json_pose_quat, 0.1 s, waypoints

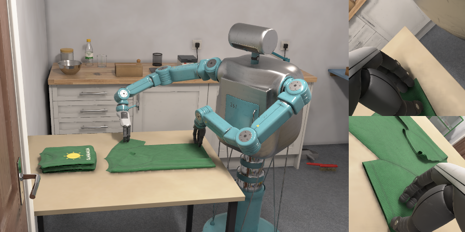R 485 -443 16, 0 0 -100, 50 86 0, 27, tips 15 26 124, 21 68 126, 4 68 125. L 219 -184 15, 0 0 -100, 50 87 1, 27, tips 15 -26 124, 21 -67 125, 4 -67 125. Base. Camera 1592 1107 856, -64 -69 -35, -75 67 5
{"right": {"position": [0.485, -0.443, 0.016], "rotation": [0.000, 0.260, 0.966, 0.001], "gripper": 0.027, "thumb": [0.015, 0.026, 0.124], "index": [0.021, 0.068, 0.126], "middle": [0.004, 0.068, 0.125]}, "left": {"position": [0.219, -0.184, 0.015], "rotation": [0.001, 0.257, 0.966, 0.003], "gripper": 0.027, "thumb": [0.015, -0.026, 0.124], "index": [0.021, -0.067, 0.125], "middle": [0.004, -0.067, 0.125]}, "base": [0.000, 0.000, 0.000]}

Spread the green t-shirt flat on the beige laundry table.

{"right": {"position": [0.486, -0.442, 0.012], "rotation": [-0.002, 0.256, 0.967, 0.002], "gripper": 0.018, "thumb": [0.015, 0.031, 0.124], "index": [0.021, 0.062, 0.126], "middle": [0.004, 0.063, 0.125]}, "left": {"position": [0.219, -0.184, 0.013], "rotation": [0.001, 0.257, 0.966, 0.005], "gripper": 0.018, "thumb": [0.015, -0.032, 0.124], "index": [0.021, -0.063, 0.125], "middle": [0.004, -0.063, 0.125]}}
